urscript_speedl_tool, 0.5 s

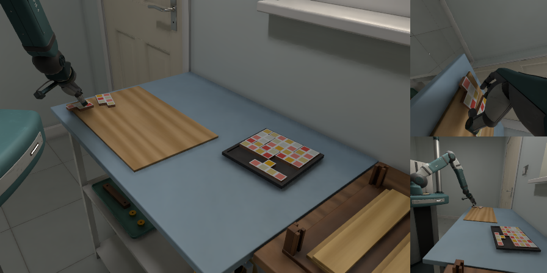R -394 488 1018, 42 87 25, -51 0 86, 34, tips 15 13 110, 15 81 111, 7 43 74. Base. Camera 518, 1 52 86, 100 -2 0

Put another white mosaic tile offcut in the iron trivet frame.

speedl(in_tool([0.013, 0.005, 0.017, -0.23, -0.52, -0.29]), a=5)
rq_move(163)
set_thumb([0.000, 0.000, 0.000])
set_index([0.000, 0.000, 0.000])
set_middle([0.000, 0.000, 0.000])
set_base([0.000, 0.000, 0.000])
